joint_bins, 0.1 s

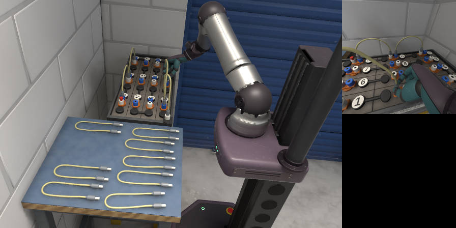R joints 62 62 -24 74 79 71 -78, 347 -486 65, 26 49 -83, 87 -50 -2, 2, tips 17 35 124, 16 60 125, 7 45 63, -10 43 56, -22 42 51. Torso joints 718. Base. Camera 331 764 792, -1 -79 -61, -99 -5 9

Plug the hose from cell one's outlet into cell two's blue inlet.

128 129 128 128 128 128 128 0 128 128 128 128 128 128 128 128 128 128 128 128 128 128 128 128 128 128 128
